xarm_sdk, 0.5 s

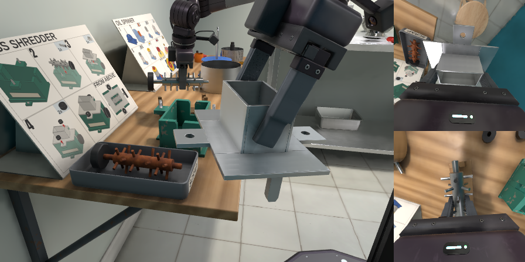R 506 -367 98, 5 -19 -98, -6 98 -19, 25. L 448 232 234, 39 4 -92, -9 100 0, 86. Base. Camera 529 514 351, -7 -90 -43, -100 8 1
right.set_servo_cartesian([506.0, -367.3, 97.5, -169.1, 2.1, -176.2])
right.set_gripper_position(196)
left.set_servo_cartesian([448.3, 231.7, 234.2, -180.0, 23.1, -174.7])
left.set_gripper_position(663)
base.move(0.0, 0.0, 0.0)

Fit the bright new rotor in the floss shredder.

right.set_servo_cartesian([507.7, -311.3, 144.6, -183.4, 14.4, -210.1])
right.set_gripper_position(111)
left.set_servo_cartesian([447.7, 232.0, 235.2, -179.9, 23.1, -174.7])
left.set_gripper_position(570)
base.move(0.2, 0.0, 0.0)
